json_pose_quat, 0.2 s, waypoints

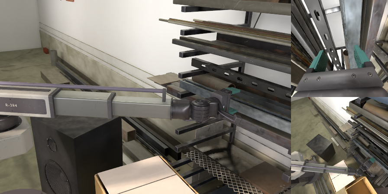R 846 -487 829, 100 6 -2, -2 0 -100, 75. Camera 4 -1178 1256, 49 79 -37, 85 -53 1
{"arm": {"position": [0.846, -0.487, 0.829], "rotation": [0.510, -0.517, 0.491, -0.481], "gripper": 0.075}}

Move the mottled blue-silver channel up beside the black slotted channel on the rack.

{"arm": {"position": [0.846, -0.487, 0.801]}}
